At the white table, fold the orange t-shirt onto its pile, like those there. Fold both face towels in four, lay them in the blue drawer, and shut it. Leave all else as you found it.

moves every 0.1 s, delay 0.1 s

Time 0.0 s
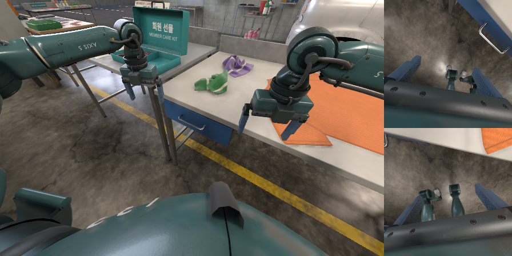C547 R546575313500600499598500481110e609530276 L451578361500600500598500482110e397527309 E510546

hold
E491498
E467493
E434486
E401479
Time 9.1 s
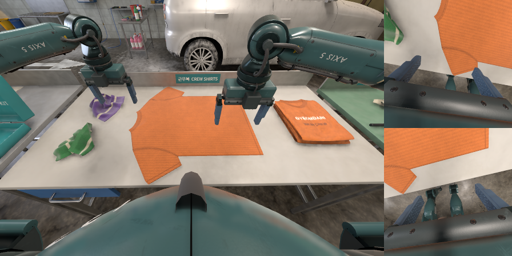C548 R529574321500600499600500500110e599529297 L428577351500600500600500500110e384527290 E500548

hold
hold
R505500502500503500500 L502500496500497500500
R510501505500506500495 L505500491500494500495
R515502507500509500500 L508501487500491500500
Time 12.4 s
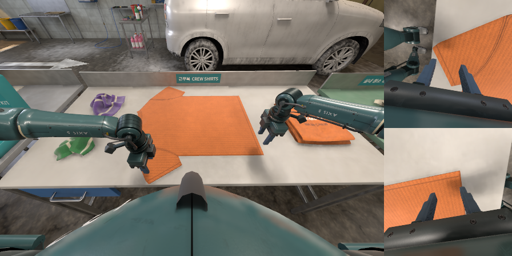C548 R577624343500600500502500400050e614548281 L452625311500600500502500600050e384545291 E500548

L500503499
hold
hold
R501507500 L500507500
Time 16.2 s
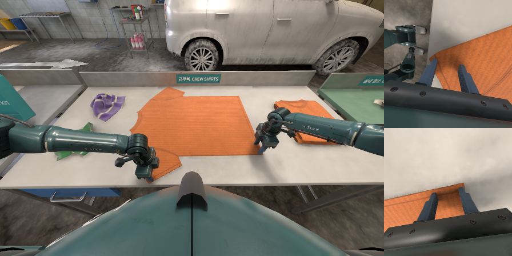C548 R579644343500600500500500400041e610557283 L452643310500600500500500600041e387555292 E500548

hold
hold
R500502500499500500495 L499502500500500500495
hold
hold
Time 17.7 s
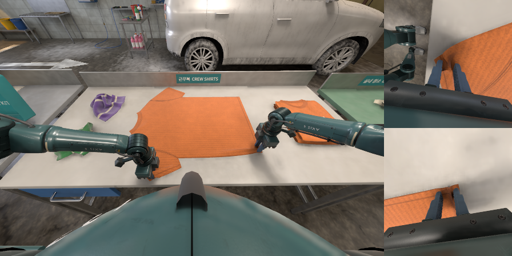C548 R579644343500600500500500400024e611557283 L452643310500600500500500600024e387555292 E500548

hold
hold
hold
R500502499499500501495 L499503499500499500495
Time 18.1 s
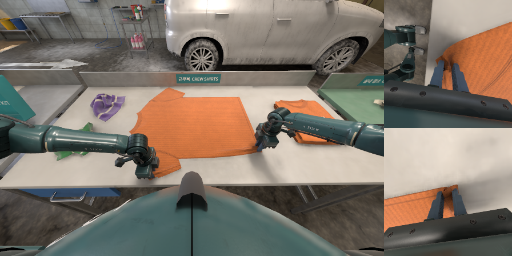C548 R579644343501600500500500400019e610557283 L452643310500600500500500600019e387555292 E500548

hold
hold
hold
R501502500500500499493 L500503500500500500493
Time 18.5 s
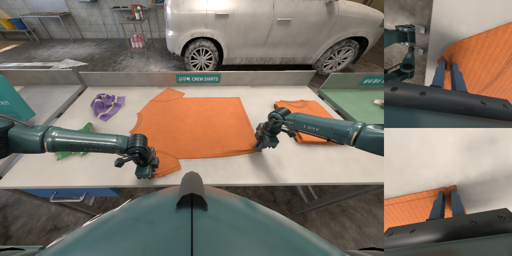C548 R579644343500600500501500400014e610557283 L452643310500600500499500600014e387555292 E500548

R500502500500500499493 L500503500500500500493
R500502500
hold
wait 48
R500498498 L499498498
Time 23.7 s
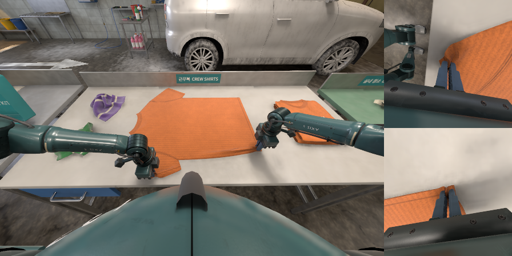C548 R579644343501600500501500400006e610557283 L452643310500600500500500600005e387555292 E500548

R500494496 L499494496
R500490495 L500490495
R501489493500500501495 L500488493500500500495
R500492489 L500489490e497493499
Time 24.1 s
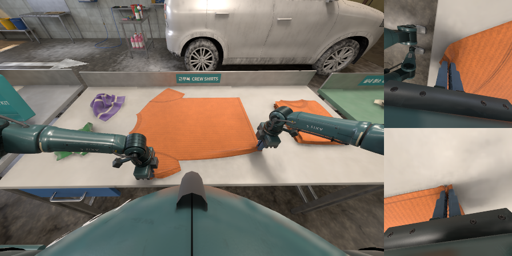C548 R579642341501600500501500400005e612556282 L452641308500600500499500600005e386554291 E500548

R500495487 L500492488
R500497486e507494492 L500494486
R501497485 L500494484
R500497483 L500495483
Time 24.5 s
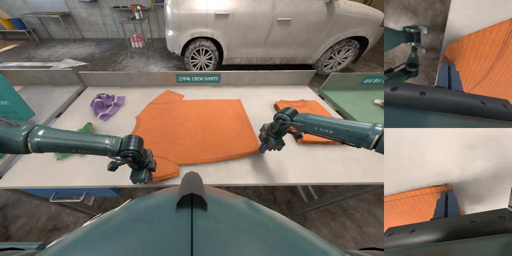C548 R579638335500600500501500400004e615553278 L452636303500600500499500600003e384552290 E500548

R500499481 L500496482
R501499480 L500497480
R500499479499500500500 L500497479
R500499478 L500497478
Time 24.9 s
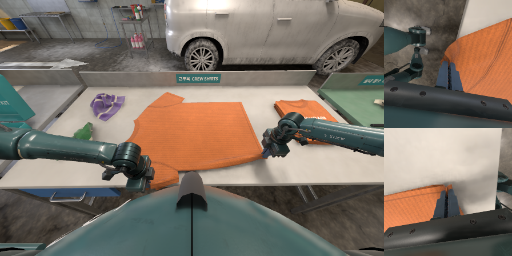C548 R579637327500600500501500400004e619552273 L452634294500600500499500600003e382552288 E500548

R500499476 L500498476
R500500477 L500499477
R500500479 L500499478e500502499
R500500482 L501500482
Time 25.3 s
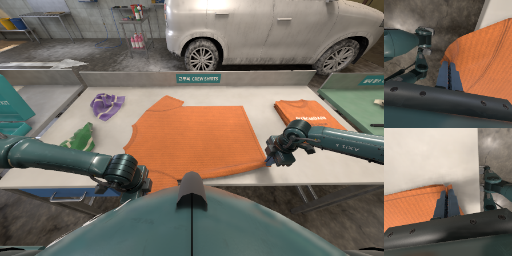C548 R579637317500600500501500400004e622550266 L452634285500600500499500600003e381554286 E500548

R501500486 L501500487
R500501492 L500500492
hold
hold
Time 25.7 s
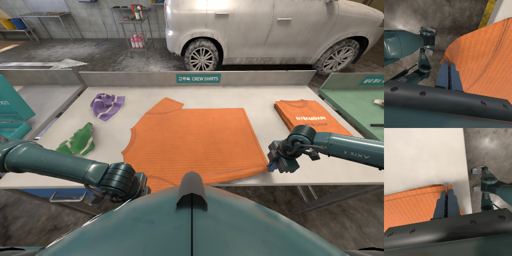C548 R579637312500600500501500400004e624549262 L452633280500600500499500600003e381555286 E500548

hold
hold
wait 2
B495500500
B481500500
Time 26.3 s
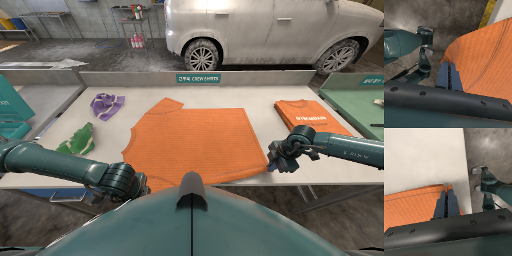C548 R579637312500600500501500400004e624550262 L452633280500600500499500600003e381555286 E500548

B466500500
B456500500
B455500500
B464500500
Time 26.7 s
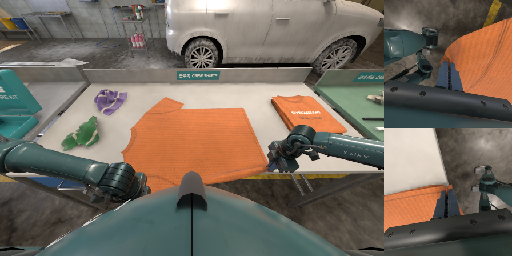C548 R579637312500600500501500400004e624550263 L452633280500600500499500600003e381555286 E500548

B480500500
hold
hold
hold
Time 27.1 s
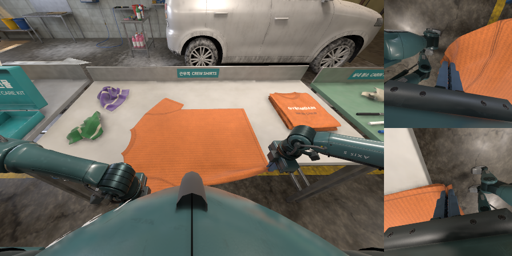C548 R579637312500600500501500400004e624550262 L452633280500600500499500600003e381555285 E500548

hold
hold
hold
hold
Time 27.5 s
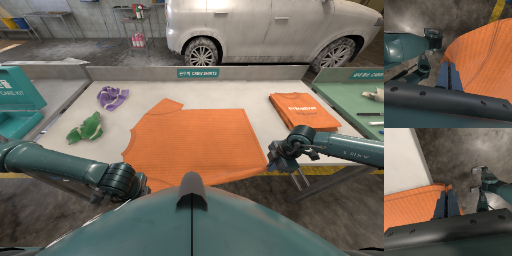C548 R579637312500600500501500400004e624550262 L452633280500600500499500600003e381555286 E500548

hold
L500499500
R500499501499500500500 L501496502499500500500
R500497502498500500500 L501492504498500500500
R500496502497500500500 L502487506498500500500
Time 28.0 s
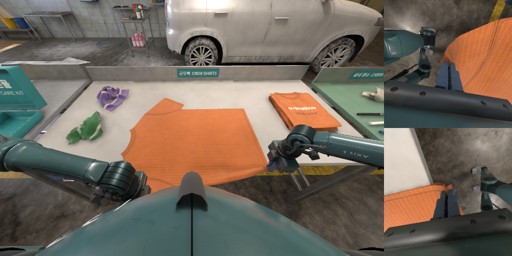C548 R579637312500600499501499400004e624550263 L452633280500600500499500600003e381554286 E500548

R500495503496500500500 L502484507497500500500
R499495504496500500500 L502483509496500500500
R500495505496500499500 L501482512496500500500
R500495505495500499500 L501482514496501500500
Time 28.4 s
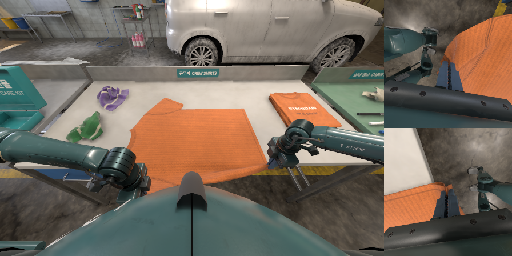C548 R579635314500600493501493400004e623550265 L453625284500600495499505600003e381550287 E500548

R500495505495500500500 L500482515496501500500
R500495505495500500500 L500484516496500500500
R500495505495500500500 L500485517496500500500
R500496505495500500500 L500486518496500500500
